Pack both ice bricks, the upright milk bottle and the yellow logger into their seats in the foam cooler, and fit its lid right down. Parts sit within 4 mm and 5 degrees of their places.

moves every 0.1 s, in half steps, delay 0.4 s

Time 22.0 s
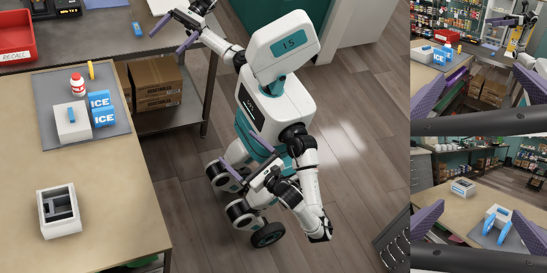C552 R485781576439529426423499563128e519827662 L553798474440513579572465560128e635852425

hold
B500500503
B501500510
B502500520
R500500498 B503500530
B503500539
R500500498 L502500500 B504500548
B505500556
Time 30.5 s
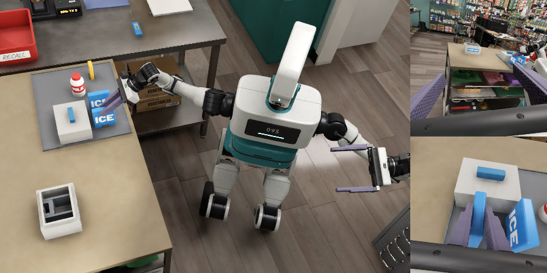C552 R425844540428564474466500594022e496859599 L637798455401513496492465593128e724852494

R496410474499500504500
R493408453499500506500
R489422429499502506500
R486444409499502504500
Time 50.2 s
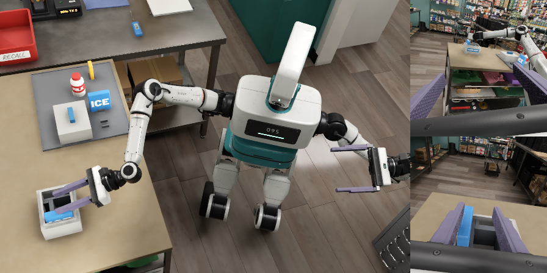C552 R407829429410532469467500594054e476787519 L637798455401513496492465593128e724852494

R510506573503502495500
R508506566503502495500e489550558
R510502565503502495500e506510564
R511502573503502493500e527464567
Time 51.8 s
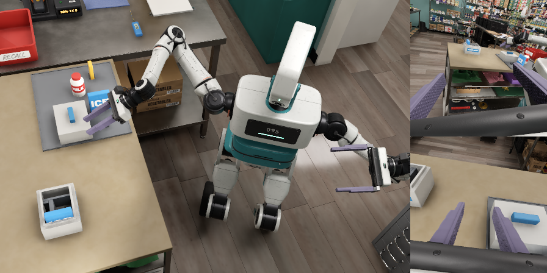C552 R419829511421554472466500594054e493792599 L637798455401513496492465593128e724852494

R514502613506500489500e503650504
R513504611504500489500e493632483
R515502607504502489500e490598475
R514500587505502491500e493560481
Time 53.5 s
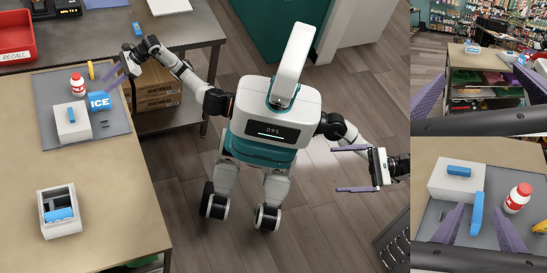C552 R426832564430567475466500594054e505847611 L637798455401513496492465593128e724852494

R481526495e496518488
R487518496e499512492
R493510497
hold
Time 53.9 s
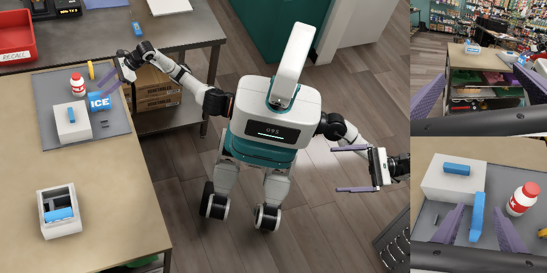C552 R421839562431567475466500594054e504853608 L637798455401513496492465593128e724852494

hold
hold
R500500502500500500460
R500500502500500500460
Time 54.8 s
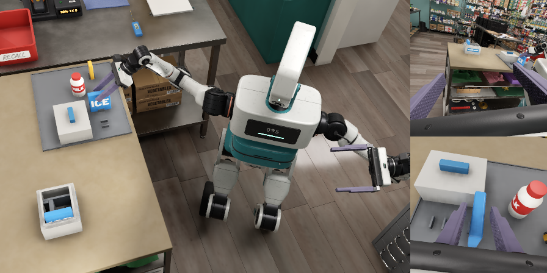C552 R418844561430567475466500594044e504856606 L637798455401513496492465593128e724852494

R500476500
R499452496
R499428492e459456494
R497412478501500504500e447446486
R493408459499500504500e440438477
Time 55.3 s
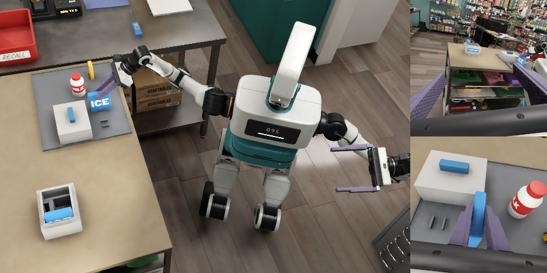C552 R418843561431567475466500594022e504855606 L637798455401513496492465593128e724852494

R490418437499502504500e449428482
R487438415499502506500e466420491
R486458401e469426485
R485478393499500504500e461448468
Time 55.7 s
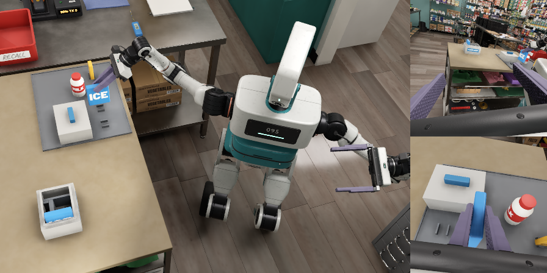C552 R418832560431567475466500594022e496846605 L637798455401513496492465593128e724852494

R483490391497500505500e452470451
R485496391
R485498391499500504500
R485498391499500504500
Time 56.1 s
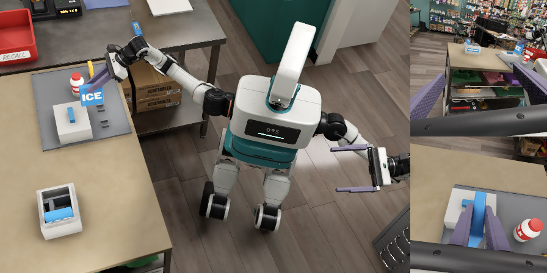C552 R415815542428565475467499594022e486829601 L637798455401513496492465593128e724852494

R485498393499500504500
R485498393499498504500
R485496391497498505500
R485496391497500505500
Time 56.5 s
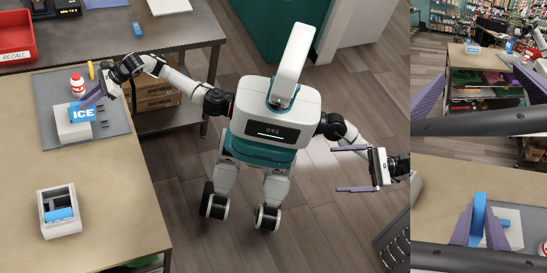C552 R411814518427563475467500594022e475822589 L637798455401513496492465593128e724852494

R485498391
R485498391499500504500
R487498393499500504500e492502400 Le500500502
R487498393499500504500
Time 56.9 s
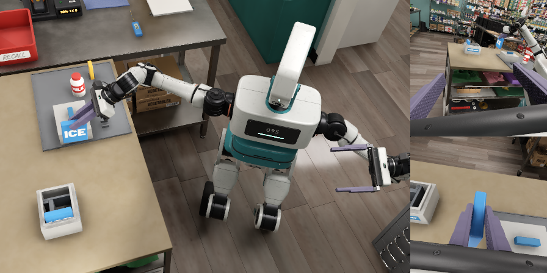C552 R408814494425561474467500594022e466819570 L637798455401513496492465593128e724852494

R485496393497500507500
R486504395
R487508415499500504500
R491512445499500504500
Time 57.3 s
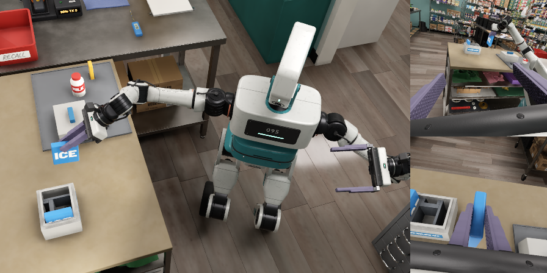C552 R404815470424560474467500595022e462821546 L637798455401513496492465593128e724852494

R496510472
R497504492
hold
hold
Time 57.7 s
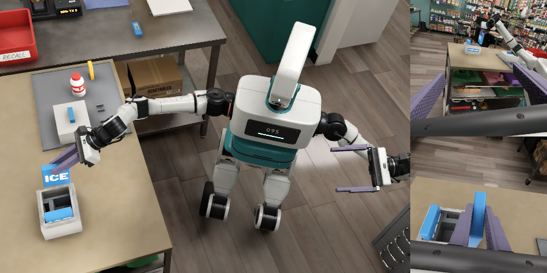C552 R401816448423558474468500595022e464820526 L637798455401513496492465593128e724851494

hold
hold
hold
hold
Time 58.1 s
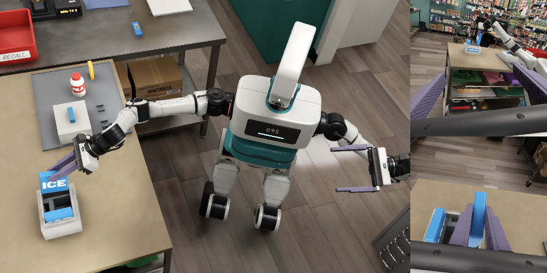C552 R401817445422557474468500595022e465821524 L637798455401513496492465593128e724851494

hold
R500504502500500498500
R500510502501498496500
R500516500
R500516500
R501516504
R502514510
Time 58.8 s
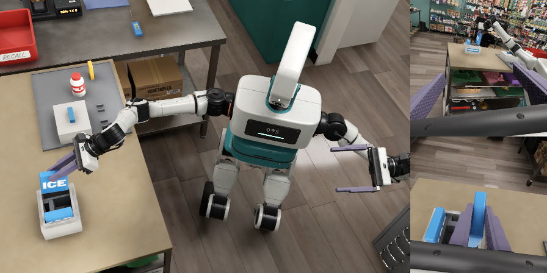C552 R401818445423558473468500595022e465821524 L637798455401513496492465593128e724851494

R501516508502500498500
R496524501503500493500
R487538496506502487500
R485548492507500483500
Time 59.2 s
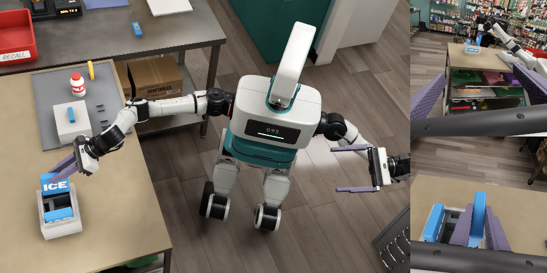C552 R401821446423558473467500594022e464822526 L637798455401513496492465593128e724851494

R487562492507500483500
R489570494504500487500
R491574497504500489500
R498568498
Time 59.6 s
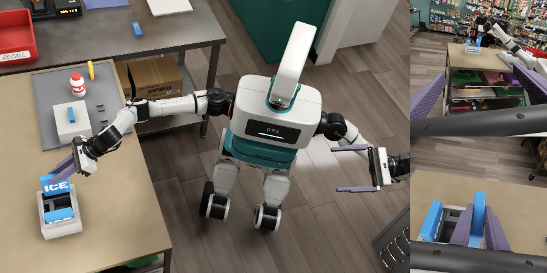C552 R400825446427563474467500594022e464822526 L637798455401513496492465593128e724851494

R498556498
R496544501
R498538498
hold
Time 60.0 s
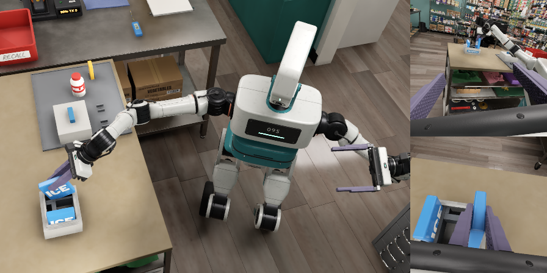C552 R398834445432569475467501594022e465823524 L637798455401513496492465593128e724852494

hold
hold
hold
R500532500
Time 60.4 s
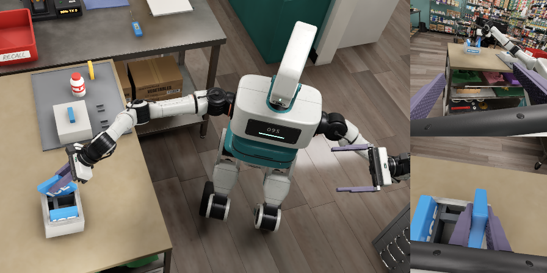C552 R398836445431568475467501594022e465824525 L637798455401513496492465593128e724852494

R500518500
R502508500
R502500500
R502492502
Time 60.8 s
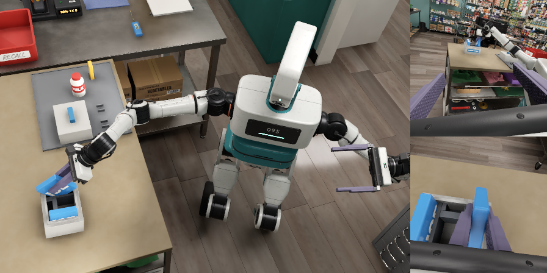C552 R398836445431568475467501594022e465824525 L637798455401513496492465593128e724852494

R502484502
R502480500
R500480498
R500478500
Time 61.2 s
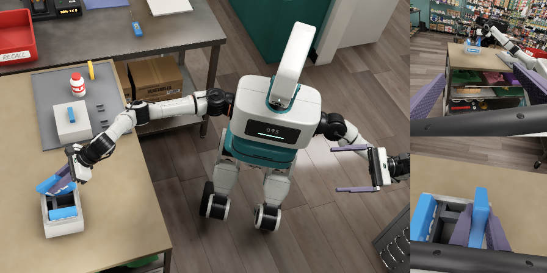C552 R398836445432569476467500594022e465824524 L637798455401513496492465593128e724852494

R502470500
R500464500
R500458500
R500456500
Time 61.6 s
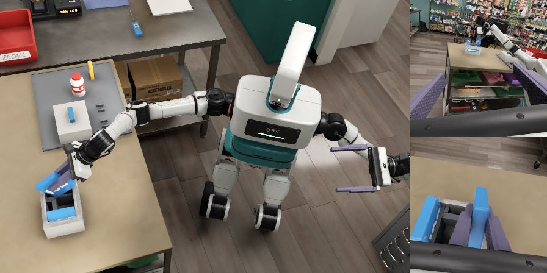C552 R398832445432569476467500594022e465823523 L637798455401513496492465593128e724851494

R502462500
R502474500
R500488500
hold
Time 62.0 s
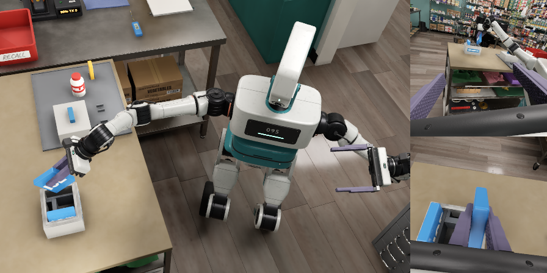C552 R398826445432569476467500594022e466820520 L637798455401513496492465593128e724851494

R500498500
hold
hold
R500498500498496502500
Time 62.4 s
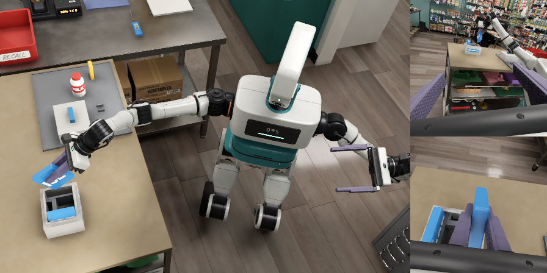C552 R398820445432569476467500594022e467817517 L637798455401513496492465593128e724851494

R502496500495492505500
R509494503489484510500
R517492507486476514500
R529492520484472517500
R541490530484470517500
R555490540484470517500
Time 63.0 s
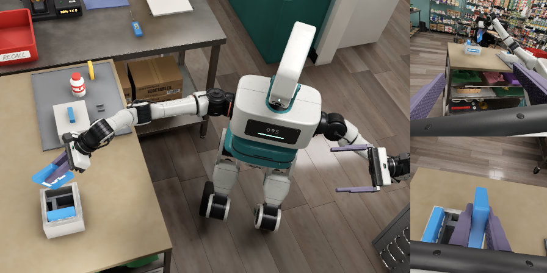C552 R398819445431567473464501593022e467818520 L637798455401513496492465593128e724851494

R562492547484470517500
R559494541484470517500e524476638
R550494533486470516500
R538496524484470517500
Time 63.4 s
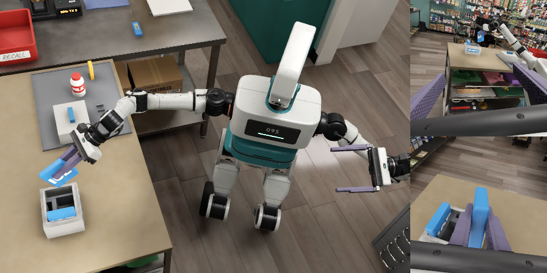C552 R404818448431554453446505584022e462822542 L637798455401513496492465593128e724851494

R531498519484470517500
R529502516484470517500
R529508516484470517500
R529520520486474516500
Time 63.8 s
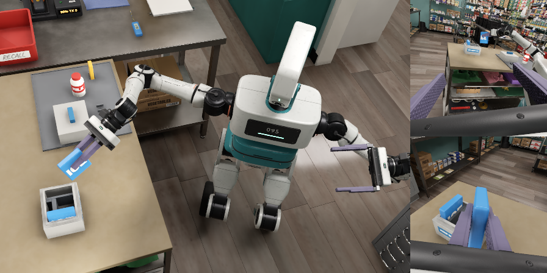C552 R416816457437539433429505570022e467818571 L637798455401513496492465593128e724851494

R530536524490482512500
R530564524495490507500
R526588522498496502500
R519600515
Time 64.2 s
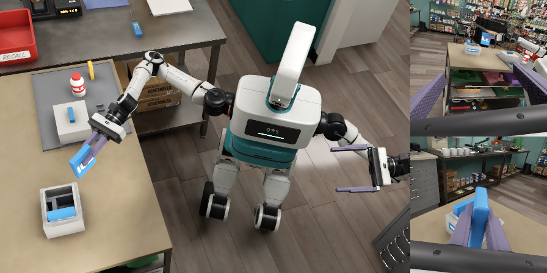C552 R422817460448524418416503554022e475817588 L637798455401513496492465593128e724851494

R513598506
R506578501
R502550502e510548498
R500530502
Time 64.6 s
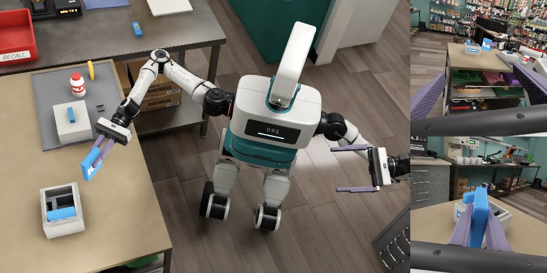C552 R429830466456515411410499544022e482824597 L637798455401513496492465593128e724851494

R500518500
R500510500
R500504500e504514501
hold
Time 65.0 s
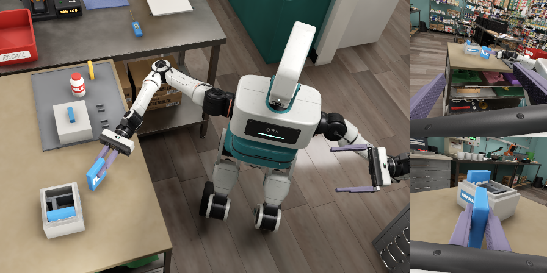C552 R430847467457515411410500544022e484839598 L637798455401513496492465593128e724851494

hold
hold
R500500500500500500530
hold
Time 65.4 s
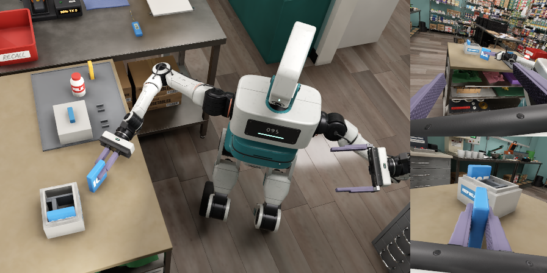C552 R430850467457515411410500544022e485842597 L637798455401513496492465593128e724851494

hold
hold
hold
hold
hold
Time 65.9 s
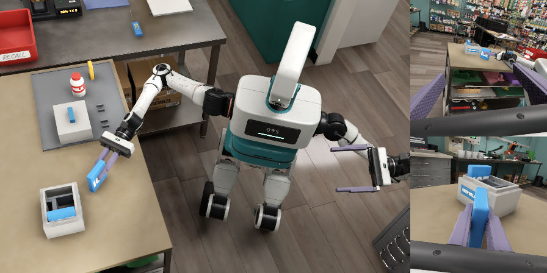C552 R430850467457515411410500544034e485843597 L637798455401513496492465593128e724851494

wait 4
R500502500
hold
R500500500
hold
hold
R500498500504500497500
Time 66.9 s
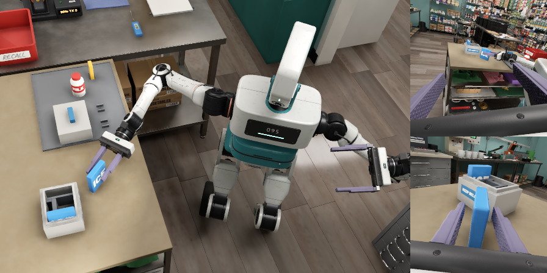C552 R430850466457515411410500544052e485843597 L637798455401513496492465593128e724851494

R498498500510500496500
R498496500517500493500
R498492500522500488500
R500490500530502485500
R502490500532502483500
R502490500534500483500
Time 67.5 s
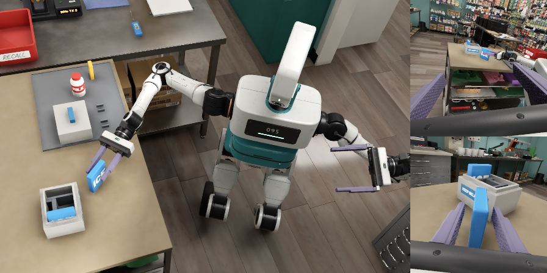C552 R430850467457517411410500544052e484839597 L637798455401513496492465593128e724851494

R500490500534500485500
R502490500530500485500
R502490502526500486500
R503492504519500489500
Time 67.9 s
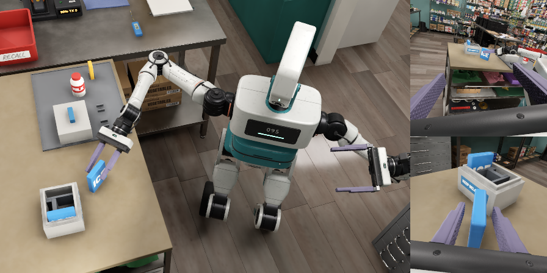C552 R430848467459541418410500544052e479821594 L637798455401513496492465593128e724852494

R500496502511502494500
R498498500506502499500
R500498500502500500500
hold
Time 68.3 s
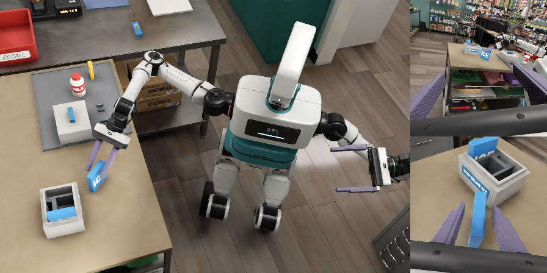C552 R431846467466563430410500544052e473816585 L637798455401513496492465593128e724852494

hold
R498500500500500500460
R500500500500500500460
R500500500500500500460
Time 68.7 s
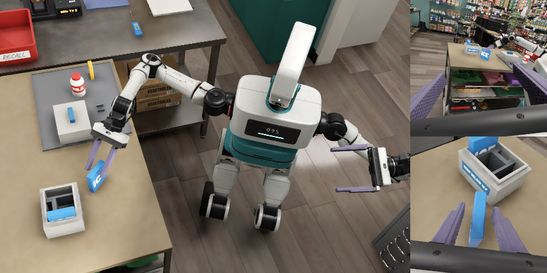C552 R431845467467568434410500545052e472816582 L637798455401513496492465593128e724852494

R500500500500500500460
R500500500500500500477
hold
R500498500
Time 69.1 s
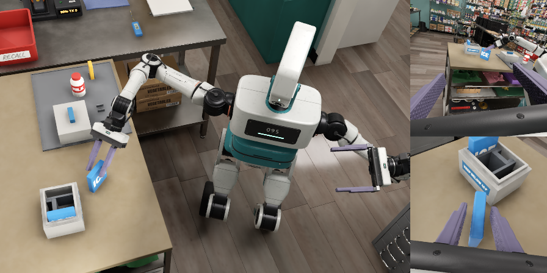C552 R431845467467568434410500544034e472816582 L637798455401513496492465593128e724851494

R500486500
R500468498500502500500
R496442499498512502500
R491424497497522505500
R487418494495530505500
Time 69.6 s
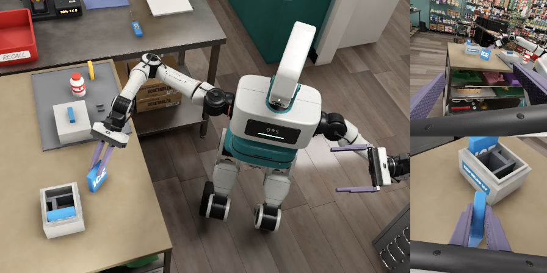C552 R431845467468568434410500544022e472816582 L637798455401513496492465593128e724851494

R480422489495534505500
R471432482495536505500
R466444475495536505500
R459462468495536507500
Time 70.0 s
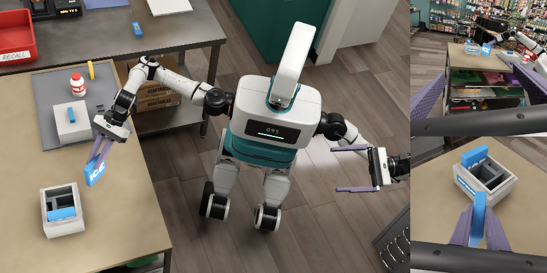C552 R430834467461567436414499552022e470816579 L637798455401513496492465593128e724851494

R451474461495536507500
R442486450495536507500e495518389
R436494441497534507500e503510392 Le500500500
R434500442497532507500
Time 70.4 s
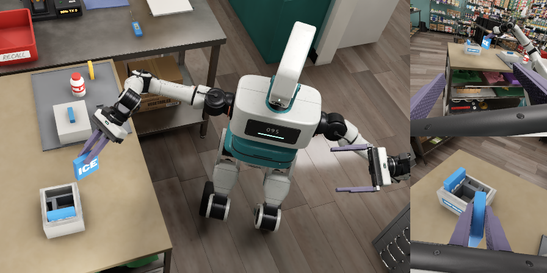C552 R423818463442563448433499574022e464819561 L637798455401513496492465593128e724851494

R441500448495530507500
R465504469497524507500
R486502488499514506500
R495500497499506504500
